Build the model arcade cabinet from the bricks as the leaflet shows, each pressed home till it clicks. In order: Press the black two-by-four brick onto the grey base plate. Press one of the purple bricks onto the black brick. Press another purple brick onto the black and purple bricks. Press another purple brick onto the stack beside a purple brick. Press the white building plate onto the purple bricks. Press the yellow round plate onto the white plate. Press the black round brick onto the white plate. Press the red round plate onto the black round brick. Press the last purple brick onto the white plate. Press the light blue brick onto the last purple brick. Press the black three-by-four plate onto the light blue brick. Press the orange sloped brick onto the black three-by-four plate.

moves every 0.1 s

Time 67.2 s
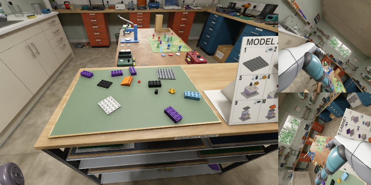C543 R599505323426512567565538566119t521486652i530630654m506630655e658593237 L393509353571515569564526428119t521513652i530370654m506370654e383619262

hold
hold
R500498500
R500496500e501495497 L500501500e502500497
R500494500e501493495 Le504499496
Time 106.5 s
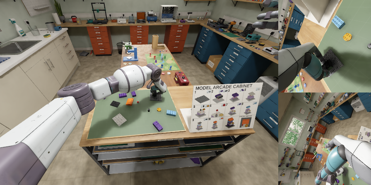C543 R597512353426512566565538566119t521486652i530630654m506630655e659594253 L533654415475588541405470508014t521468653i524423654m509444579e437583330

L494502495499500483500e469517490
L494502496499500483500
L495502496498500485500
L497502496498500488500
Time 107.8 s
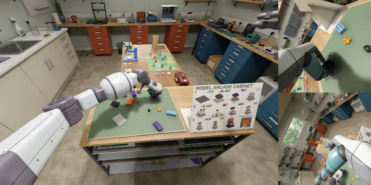C543 R597512352426512566565538566119t521486652i530630654m506630655e659593253 L531655413504592539400501508014t521468653i524423654m509444579e422595322

L499504499
L500503500
L500503500
L500504500
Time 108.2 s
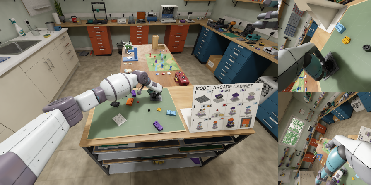C543 R597512352426512566565538566119t521486652i530630654m506630655e659593253 L531656413503592539400501507014t521468653i524423654m509444579e422596321

L500505500
L500507500
L500510500
L500512500
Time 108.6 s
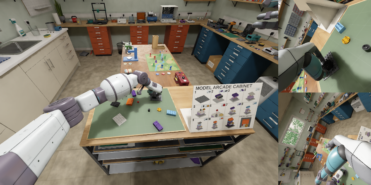C543 R597512353426512566565538566119t521486652i530630654m506630655e659594254 L531657413503592539400501507014t521468653i524423654m509444579e422596322

L500515501499500499500
L500515501
hold
L500515501
hold
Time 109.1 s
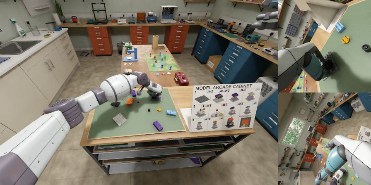C543 R597512353426512566565538566119t521486652i530630654m506630655e659594254 L531657414504592539400502506014t520468653i524423654m509444579e422597322

hold
L500511501t503473492i504524491
L499507500500500500500t501491498i501509498
L499504500t500501500i500499500
L499502500500500500500
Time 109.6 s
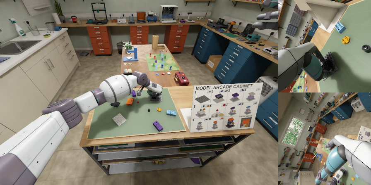C543 R597512353426512566565538566119t521486652i530630654m506630655e659594253 L531657412504592540400502506015t519469653i523423655m509444579e421597321

L499501500t501500500
L500499500t501500500i500499500
L500495500t501503500i500498500
L500491500t501506500i499492500m500501504
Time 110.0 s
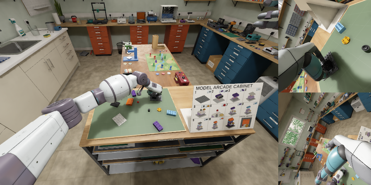C543 R597512352426512566565538566119t521486652i530630654m506630655e659593253 L531657412504592540400502506018t520470653i523420655m509444579e420597320

L500489500t501505500i499491500m500500507
L500490500t501496500i500502500m500501513e498492503
L498492501499502499500t501490500i500505500
L497494502498504499500t501487500i501509500
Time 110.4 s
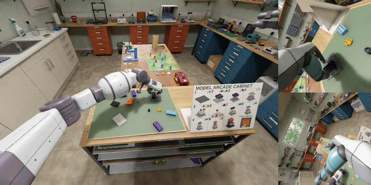C543 R597512352426512566565538566119t521486652i530630654m506630655e659593253 L531651413505592540400503507018t521470653i523417655m509446591e419594321

L498500501498504499500t500493500
L500502500i501505500
Lt500497500
Lt501495499i501506499
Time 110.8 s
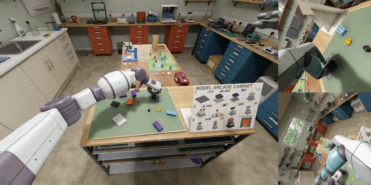C543 R597512352426512566565538566119t521486652i530630654m506630655e659593253 L530651413507592538401504510008t521463653i524423655m509446592e420594321

Lt500499500i500501500
Lt500498500i500503500
Lt500497501
Lt500496500
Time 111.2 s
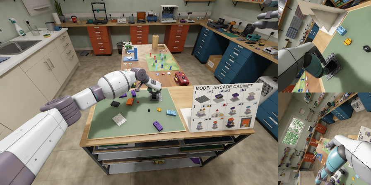C543 R597512352426512566565538566119t521486652i530630654m506630655e659593253 L530651413507592538401504510002t522459653i524427655m509446593e420594321

Lt500494498i501506498
Lt501485495i503515495m500500496
L500502500t500498500i500501500m499500500
L500503500t500495499i500503499m500500498
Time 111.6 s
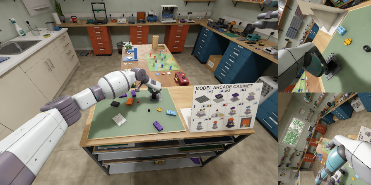C543 R597512352426512566565538566119t521486652i530630654m506630655e659593253 L530652413507592538401504510000t522452652i525433653m508446591e420594322

L500505500t500502501i499496501m500500496
L500507500t499504502i499495502m500500502
L500509499
L500511500t500504501i499495502
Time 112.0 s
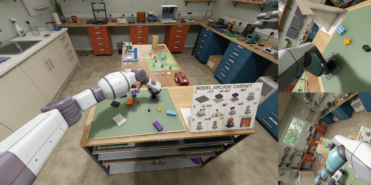C543 R597512353426512566565538566119t521486652i530630654m506630655e659594253 L530652413507592538401504510000t521453653i525431654m509446592e420595322

L500515500t500505501i499495501
L500518500t500506501i499494501
L500519500
L499519501t501506501i499493502
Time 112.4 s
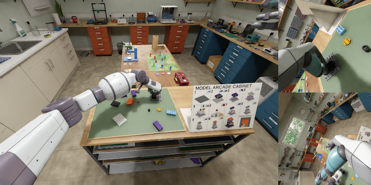C543 R597512353426512566565538566119t521486652i530630654m506630655e659594254 L531653413508592539401504510000t518454652i524427655m508446593e421596322

Li499494502
Lt506506502
Lt507506503i500501500
L499514503t508507503i500503499
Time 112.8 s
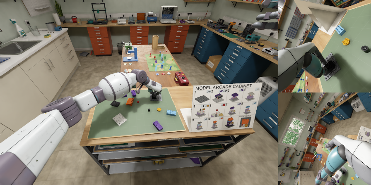C543 R597512353426512566565538566119t521486652i530630654m506630655e659594254 L531653413507592539401503510000t517455652i523423656m508446593e421596322

L499509502500500499500t509507503i501504499
L499502501t510507503i501504499
L498495500t511507503
L498492499
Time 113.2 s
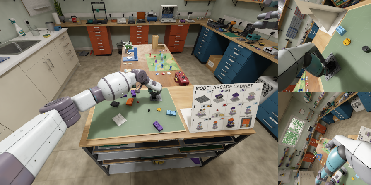C543 R597512352426512566565538566119t521486652i530630654m506630655e659593252 L530651411507592539401503510004t525461655i524428655m508446593e419595320

L499493499t506503501
Lt498497499
Lt495495498
Lt494495498
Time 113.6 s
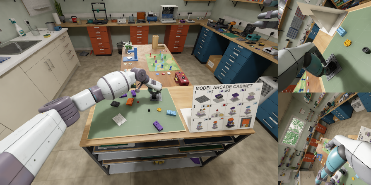C543 R597512352426512566565538566119t521486652i530630654m506630655e659593253 L530650412507592539401504510001t524458654i524428655m508446593e419595321

hold
L500502500
hold
hold
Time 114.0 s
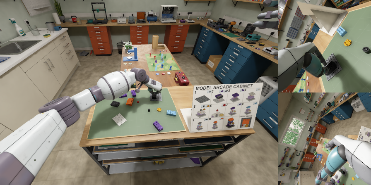C543 R597512352426512566565538566119t521486652i530630654m506630655e659593253 L530650412507592539401504510000t522457653i524428655m508446593e419595321

L500502500
hold
hold
L500493497499497500500e496493503
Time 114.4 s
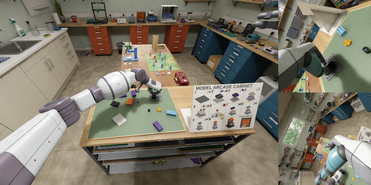C543 R597512352426512566565538566119t521486652i530630654m506630655e659593253 L530651412507592539401504510000t522457653i524428655m508446593e419595321

L500486494497493501500
L501484487495486500500
L501490481492479500500t500502500i500498500
L501494477490475499500t500505500i499494500
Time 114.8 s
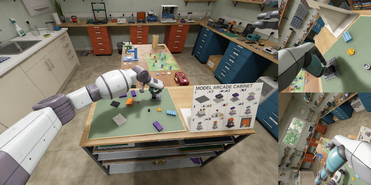C543 R597512352426512566565538566119t521486652i530630654m506630655e659594253 L530645405499595531401504485001t522457653i524427655m508446593e415592321

L501495476490475498500t500508500i499491500
L500498475490475497500t500510500i499489500
L500497475491475496500t500511500i499489500
L500498474491474496500t500512500i498489500
